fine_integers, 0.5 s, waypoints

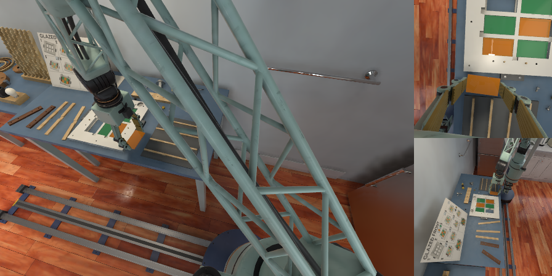R 415 681 914, 0 1 -100, 100 -8 0, 99. Base. Camera 49 227 1582, 55 14 -82, 24 -97 0
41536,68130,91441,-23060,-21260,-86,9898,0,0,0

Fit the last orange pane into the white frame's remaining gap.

44718,86472,93445,-22281,-21657,558,9336,-2,8,0
